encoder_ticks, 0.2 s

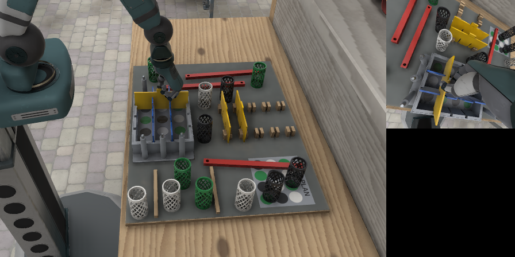R joints 6 19 133 24 28, 400 -9 118, -44 33 -83, 70 -46 -55, 0, tips 34 49 120, 19 54 109, 6 44 75. Torso joints 719. Base. Camera 265 -867 843, 19 67 -71, 97 -26 2
2122,2267,3561,2317,2367,0,34,49,120,19,54,109,6,44,75,719,0,0,2048

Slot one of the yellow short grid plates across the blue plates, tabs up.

2119,2279,3560,2306,2369,0,30,54,118,19,51,108,6,44,75,719,0,0,2048
